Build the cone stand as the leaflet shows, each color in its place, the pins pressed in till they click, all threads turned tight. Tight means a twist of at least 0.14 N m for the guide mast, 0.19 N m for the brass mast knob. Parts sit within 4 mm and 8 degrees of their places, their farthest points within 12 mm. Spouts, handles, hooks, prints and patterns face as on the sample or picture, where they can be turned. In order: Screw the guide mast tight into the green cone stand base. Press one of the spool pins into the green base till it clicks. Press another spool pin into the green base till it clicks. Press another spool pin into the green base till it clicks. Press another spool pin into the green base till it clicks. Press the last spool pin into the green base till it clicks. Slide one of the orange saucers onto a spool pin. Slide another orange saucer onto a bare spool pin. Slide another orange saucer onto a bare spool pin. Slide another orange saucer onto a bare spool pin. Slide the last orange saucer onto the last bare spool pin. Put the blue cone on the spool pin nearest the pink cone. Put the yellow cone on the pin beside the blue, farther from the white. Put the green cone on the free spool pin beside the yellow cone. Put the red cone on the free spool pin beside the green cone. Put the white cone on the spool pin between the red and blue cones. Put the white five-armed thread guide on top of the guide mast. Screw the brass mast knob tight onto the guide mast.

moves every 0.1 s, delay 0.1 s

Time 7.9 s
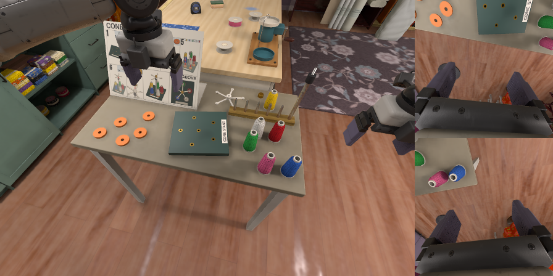C553 R593589312500600500597500477094e629554239 L470572342500600500597500477094e403539297 E513553

hold
B501500504
B502500513
B505500527
B507500541
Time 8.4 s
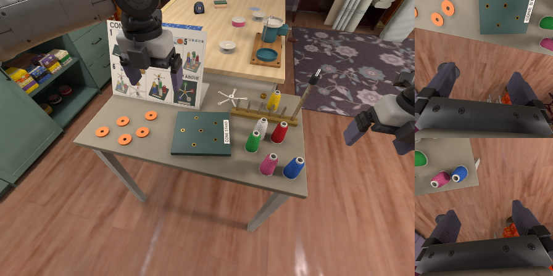C553 R592589313500600500598500478094e629554239 L469572342500600500598500478094e403539298 E513553

B509499553
B511499563
B513499570
B513498576
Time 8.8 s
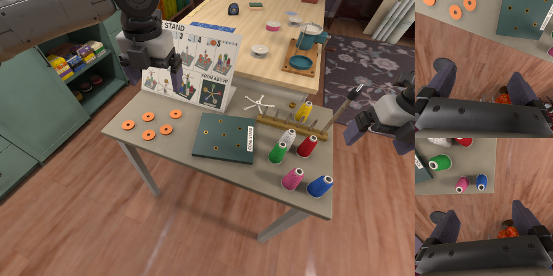C553 R589586313500600500598500479094e627551237 L465569341500600500598500479094e401535296 E513553

B513497579
B513497579
B512496576
B510495572
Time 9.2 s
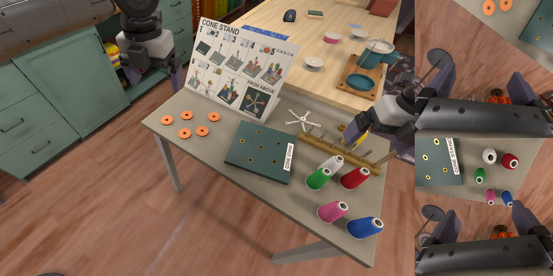C553 R590584314500600500598500481094e630549238 L466567339500600500598500481094e403534294 E513553

B509496565
B508497555
B506497543
B503497530
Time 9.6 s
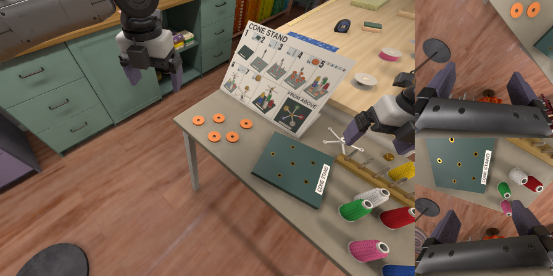C553 R589579311500600500597500477094e626545236 L466562341500600500597500477094e401529297 E513553

B501499517
hold
hold
hold
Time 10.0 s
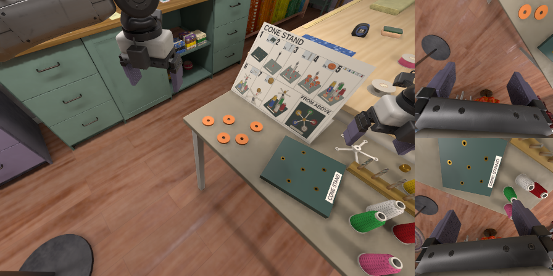C553 R592585310500600500597500476094e627550237 L469568341500600500597500476094e402535297 E513553

hold
hold
E498500
E481497
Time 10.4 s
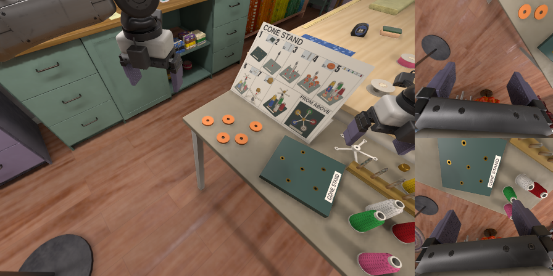C553 R592585310500600500597500476094e627550237 L469568341500600500597500476094e402535297 E513553

E452491
E419485
E396480
E392480
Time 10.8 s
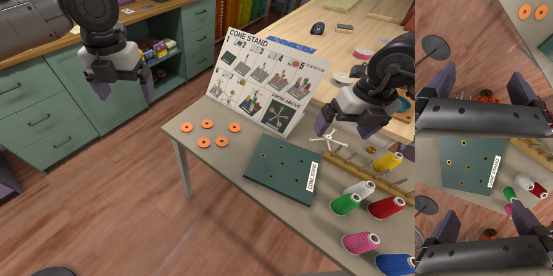C552 R579588323500600500600500492094e625553256 L453570335500600500600500492094e394537281 E502551

E409483
E442489
hold
hold
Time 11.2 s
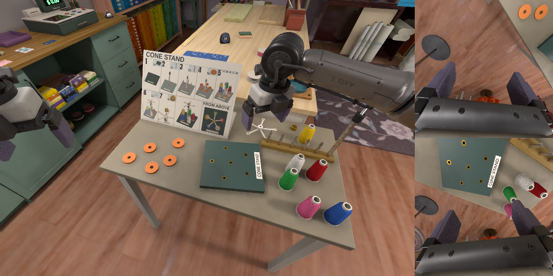C548 R539585344500600500595500530094e607550300 L418568307500600500595500530094e383535234 E481547

hold
hold
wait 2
R508499502500502500460
R519498504500504500460
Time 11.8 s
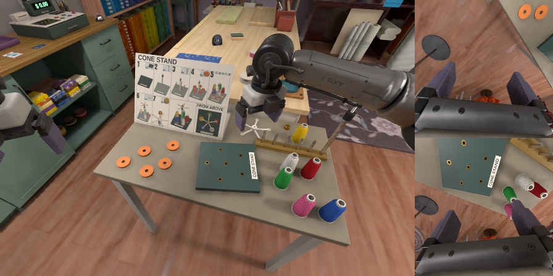C547 R535585345500600500594500534094e604551303 L415568303500600500594500534094e383535229 E480547

R533497507500507500460
R543497510500510500500
R550496512500512500460
R554496512500512500460
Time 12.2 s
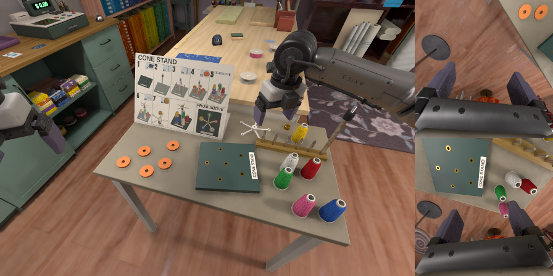C547 R549584348500600500597500523078e611552300 L415568303500600500594500534094e383535229 E480547

R555496512500512500468e526503483
R555496512500512500500e523500483
R554495512500512499500e520501484
R554496512500512499500
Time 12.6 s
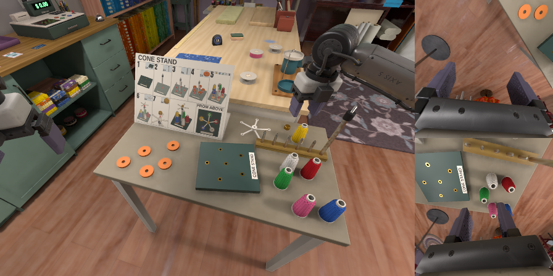C547 R572583353499600500600501506042e622553293 L415568303500600500594500534094e383535229 E480547

R554496512500512500500
R554496512500512500500
R554496512500512500500
R552497512500512499500
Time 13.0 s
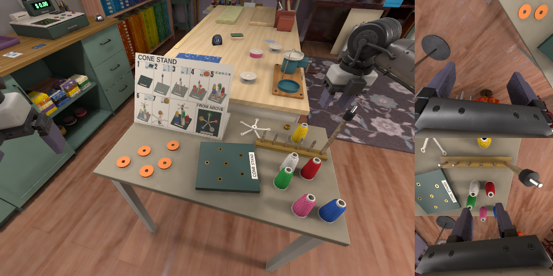C547 R594581358499600500599501488041e629555288 L415568303500600500594500534094e383535229 E480547

R546498510501510499500
R537499508501509499500
R525502506500506500500
R515504504500504500500
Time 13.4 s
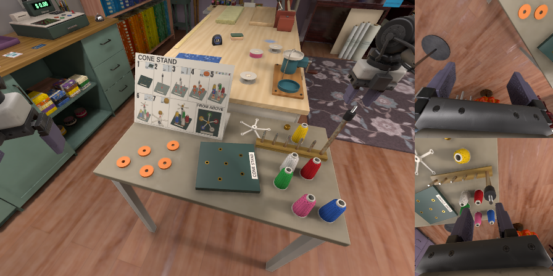C547 R612580362500600500597500474041e631556286 L415568303500600500594500534094e383535229 E480547

R507503502
hold
hold
hold
R500507500
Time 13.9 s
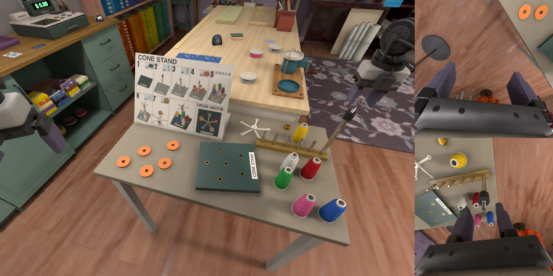C547 R615581363500600500596500472041e631556286 L415568303500600500594500534094e383535229 E480547

R500514501
R500523500
R500528500
R500529500e505506495
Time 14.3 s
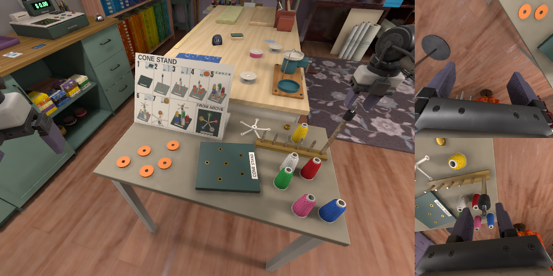C547 R615586363500600500596500472041e632558285 L415568303500600500594500534094e383535229 E480547

R500525500
R500517500
R500512500
R500506500
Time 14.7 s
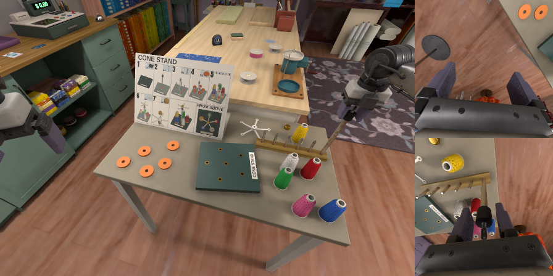C547 R615596363500600500596500472041e634561284 L415568303500600500594500534094e383535229 E480547

hold
hold
R500499500500500500478
hold
hold
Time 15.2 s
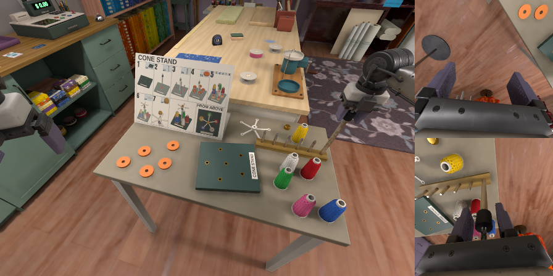C547 R615598363500600500596500472041e634561284 L415568303500600500594500534094e383535229 E480547

hold
hold
hold
hold
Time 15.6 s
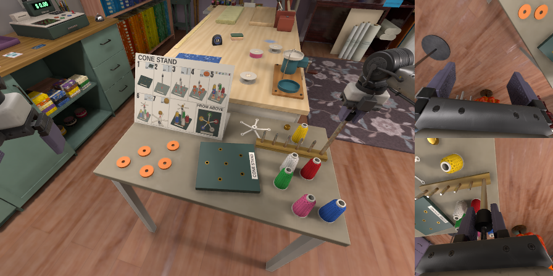C547 R615598363500600500596500472026e634561284 L415568303500600500594500534094e383535229 E480547

hold
R500499500500500500492
R500491500
R498482500
R488477496500498500500
R476477492500495500500
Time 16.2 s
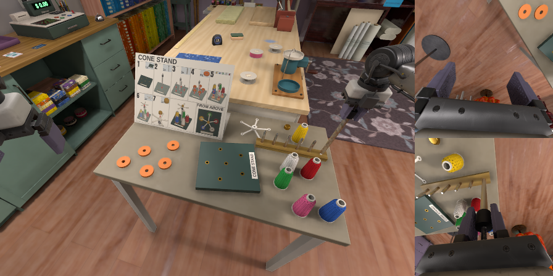C547 R615594363500600500596500472025e633560284 L415568303500600500594500534094e383535230 E480547

R461483489500491500500
R451490489500488500500
R444496492500486500500
R443498497500486500500
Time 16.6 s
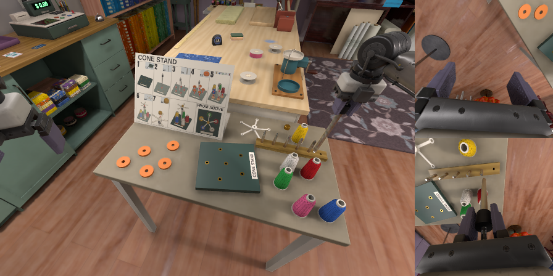C547 R600587359500600500599500483025e632558285 L415568303500600500594500534094e383535229 E480547

R443500503500486500500e476492520
R443502507500486500500e471489522
R444502508500486500500
R443502507500486500500
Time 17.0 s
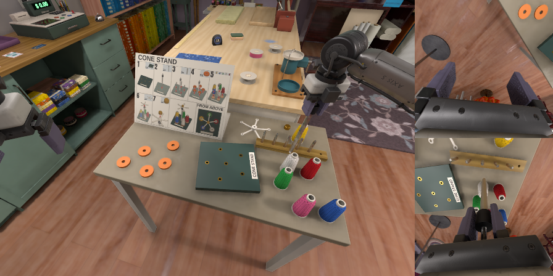C547 R577588359501600500600499503025e623555293 L415568303500600500594500534094e383535229 E480547

R443502504500486500500
R443501500500485501500
R444500495500486501500
R444500491500486500500
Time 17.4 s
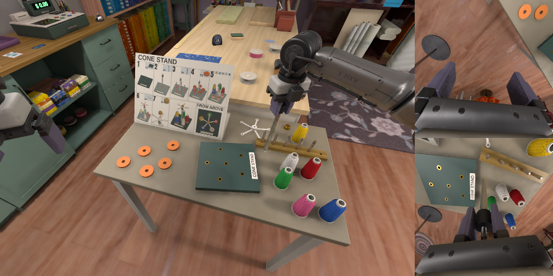C547 R553588361500600500597500524025e608554302 L415568303500600500594500534094e383535229 E480547

R445499486500486500500
R447499484500487500500e469493510
R454500485500490500500
R462500488500493500500
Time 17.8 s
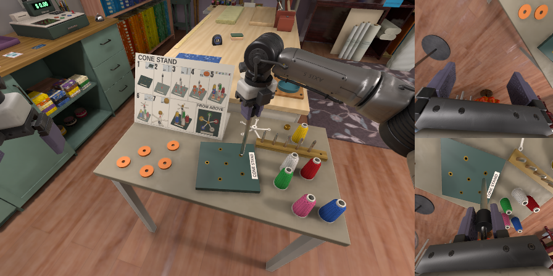C547 R530588356500600500591500543025e595552307 L415568303500600500594500534094e383535229 E480547

R473501492
R483501495
R492501498
hold
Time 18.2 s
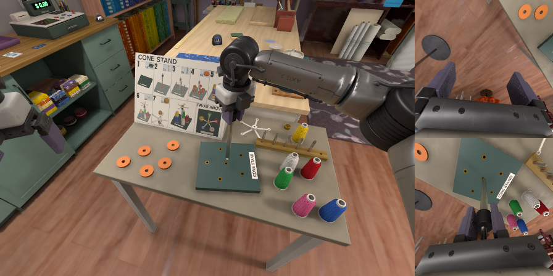C547 R518589352500600500588500548025e587551310 L415568303500600500594500534094e383535229 E480547

hold
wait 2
R502504499
R503508497
R503510497
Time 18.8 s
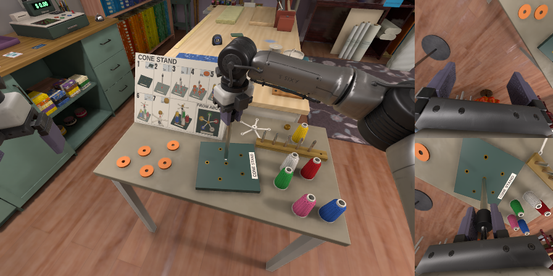C547 R517589352500600500588500548025e587551310 L415568303500600500594500534094e383535229 E480547

R501508499
hold
hold
hold
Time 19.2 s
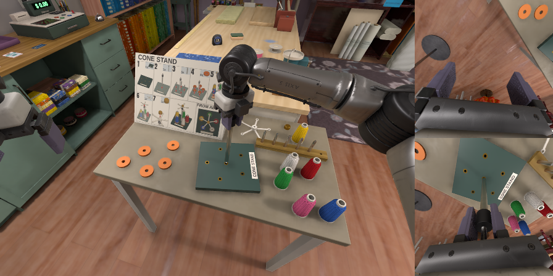C547 R518593351500600500588500548025e588553310 L415568303500600500594500534094e383535229 E480547

R500500500
hold
R500501500
R499502500
R499504500
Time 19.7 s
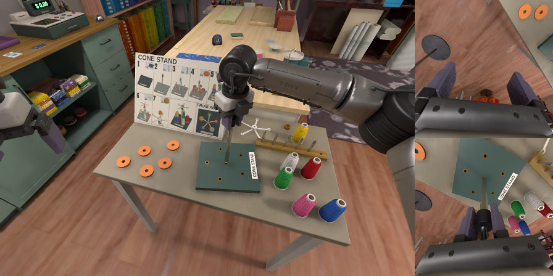C547 R518593351500600500588500548025e588553310 L415568303500600500594500534094e383535229 E480547

R500505500
R500505500
R500505500
R500505500
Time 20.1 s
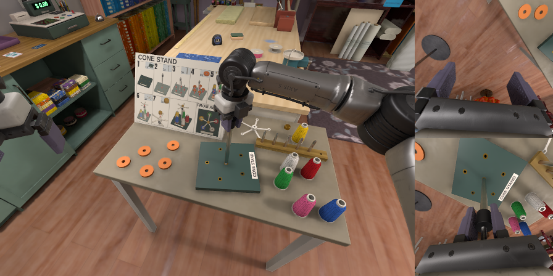C547 R518595351500600500588500548025e588554310 L415568303500600500594500534094e383535229 E480547

R500505500
R500500500
hold
hold
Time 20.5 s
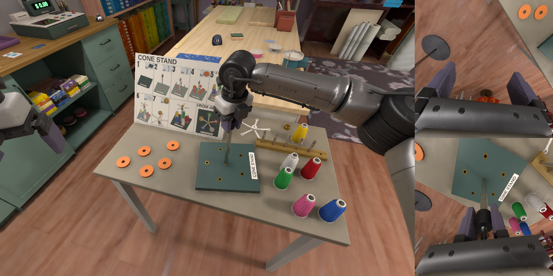C547 R518596351500600500588500548025e588555310 L415568303500600500594500534094e383535229 E480547

hold
hold
hold
R500500500500523500505
R500500500500546500500
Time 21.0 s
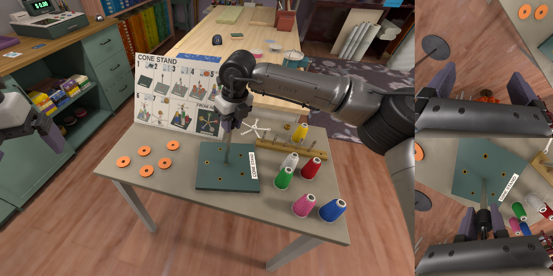C547 R518596351500600500589500546025e588555310 L415568303500600500594500534094e383535229 E480547

R500500500500557500500
R500500500500558500500e499493499
R500500500500559500500
R500500500500559500500
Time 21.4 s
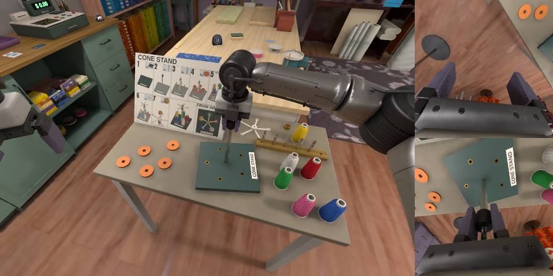C547 R518596351500600500595500468025e588553310 L415568303500600500594500534094e383535229 E480547

R499500500500558500500
R499500500500558500500
R499500500500558500500
R499500500500559500500e499494499
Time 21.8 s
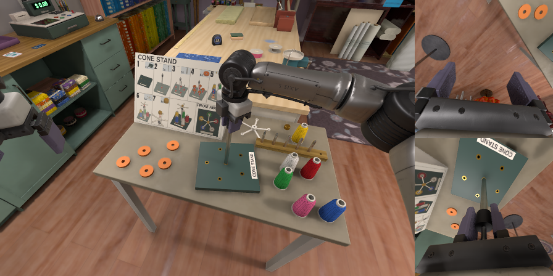C547 R518596351500600500540500408026e588552310 L415568303500600500594500534094e383535229 E480547

R499500500500559500500
R499500500500558500500
R499500500500558500500e499493498
R499500500500558500500
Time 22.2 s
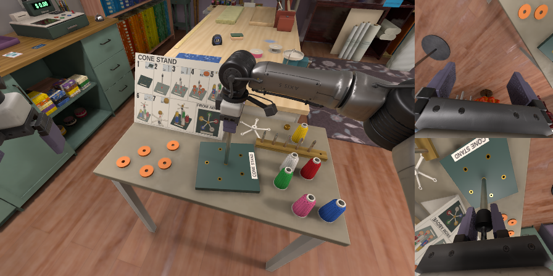C547 R518596351500600500459500409026e588550309 L415568303500600500594500534094e383535229 E480547

R499500501500559500500
R499500501500559500500
R499500501500558500500e499492498
R499500501500558500500
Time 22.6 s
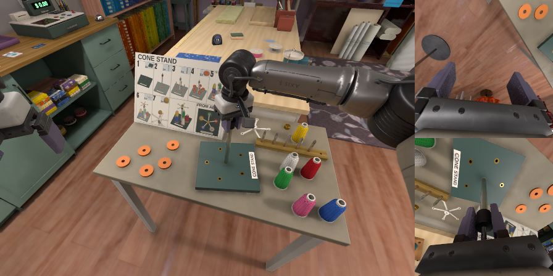C547 R518596351500600500405500470026e588547309 L415567303500600500594500534094e383535229 E480547

R499500501500558500500
R500500501500559500500
R500500501500559500500e497491498
R500500501500558500500
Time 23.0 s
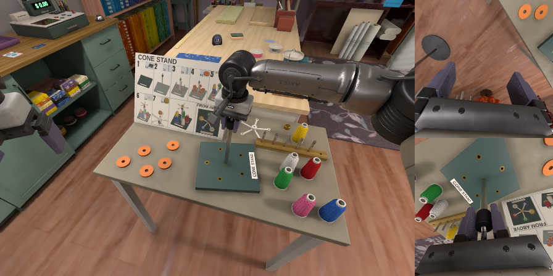C547 R518596351500600500413500550026e587545308 L415568303500600500594500534094e383535229 E480547

R500500501500558500500
R500500501500559500500
R500500501500559500500
R500500500500554500500
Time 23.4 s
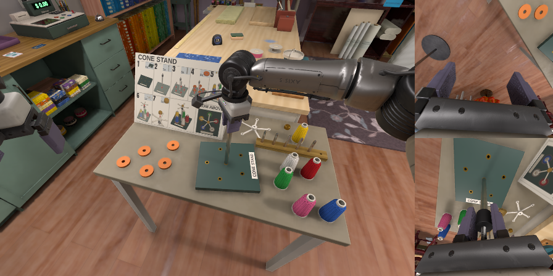C547 R518596351500600500479500598026e586541307 L415568303500600500594500534094e383535229 E480547

R500500500500535500500
R500500500500514500500
hold
hold
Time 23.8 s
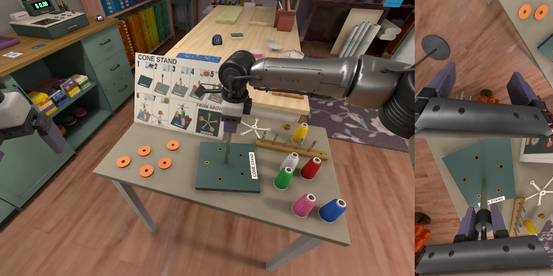C547 R518596351500600500520500598026e586539307 L415568303500600500594500534094e383535229 E480547

R500500500500500500510
R500500500500500500508
hold
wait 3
R500500500500496500500
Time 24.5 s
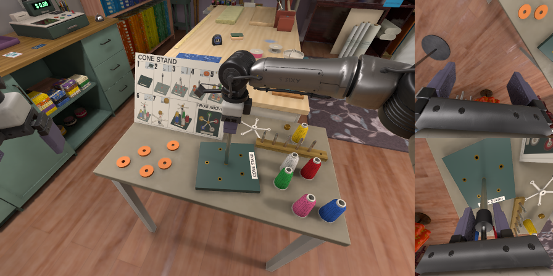C547 R518596351500600500520500598034e586539307 L415568303500600500594500534094e383535229 E480547

R500500500500477500500e500500500
R500500500500456500500
R500500500500445500500
R500501500500443500500
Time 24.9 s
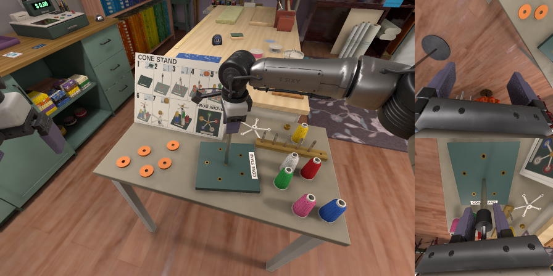C547 R518596351500600500479500598034e586540307 L415568303500600500594500534094e383535229 E480547

R500500500500442500500
R500500500500442500500
R500500501500443500500e501505501
R500500500500443500500
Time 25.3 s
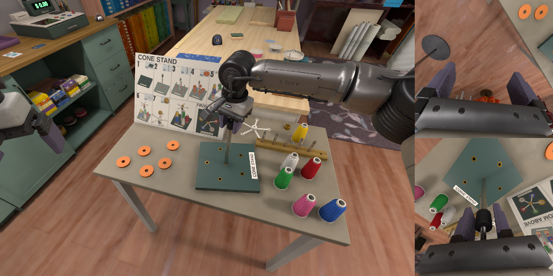C547 R518596351500600500414500551034e587544308 L415568303500600500594500534094e383535229 E480547

R500500500500442500500
R500500500500442500500
R500500500500442500500
R500500500500443500500e501504501
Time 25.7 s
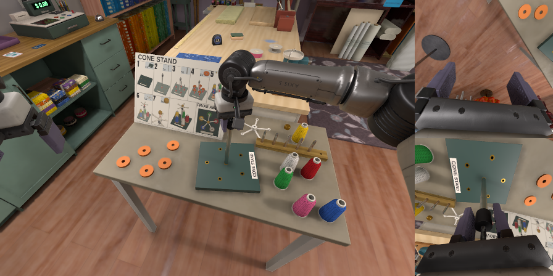C547 R518596351500600500404500472034e587547308 L415568303500600500594500534094e383535229 E480547

R500500500500443501500
R500500500500442500500
R500501500500442500500
R500500500500442500500
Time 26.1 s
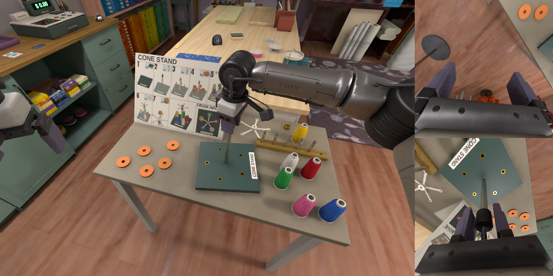C547 R518596351500600500455500410034e588549309 L415568303500600500594500534094e383535229 E480547

R500500500500442500500e501503500
R500500500500443500500
R500500500500443500500
R500500500500443500500
